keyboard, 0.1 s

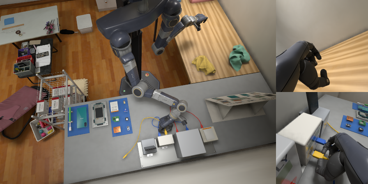R 178 1113 196, 7 89 -45, -98 -4 -22, 5, tips 19 32 107, 18 59 108, 7 45 62, -11 43 56, -22 41 51. L 535 970 1074, 42 87 27, -73 50 -47, 16, tips 17 -25 106, 17 -69 108, 7 -43 74, -10 -40 66, -21 -39 59. Base. Camera 1157, -1 91 41, 100 1 0

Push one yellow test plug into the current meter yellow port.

R> s1 x5
